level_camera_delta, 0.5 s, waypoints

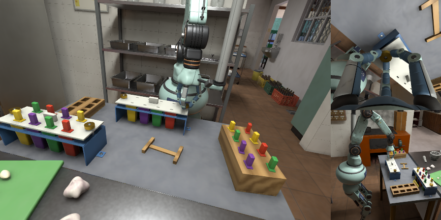R 104 268 593, 0 100 0, -99 0 -15, 23, tips 0 -19 146, 16 10 146, -16 11 145. Base. Camera 383, 4 45 89, 100 -8 0

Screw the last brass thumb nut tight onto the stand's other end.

R501499500500627500485t500512495i487491493m512490494 B500500500
